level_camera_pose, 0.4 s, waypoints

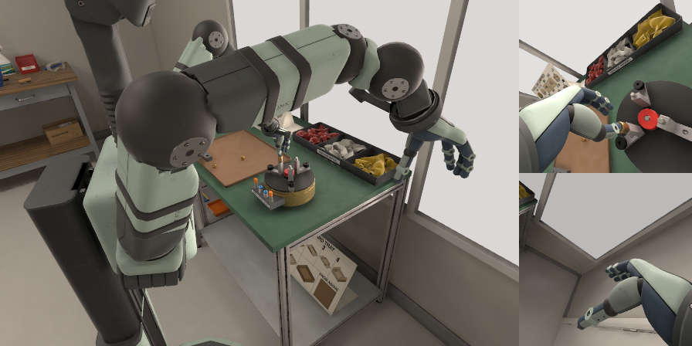R 247 304 443, 0 100 0, 97 0 23, 81, tips 13 -10 103, 18 89 104, 3 89 105, -11 90 102. L 39 590 1050, 0 100 -1, -47 0 -88, 25, tips 13 -20 104, 20 -58 105, 5 -58 105, -9 -34 55. Base. Camera 762, -4 54 84, 100 7 0
R562576361500600500597500523081t500500500i500500500m500500500r500500500 L510647512500600499453500412025t500500500i500500500m500500500r500500500 B500500500

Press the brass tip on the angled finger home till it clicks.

L510651512500600499453499412024t500499500
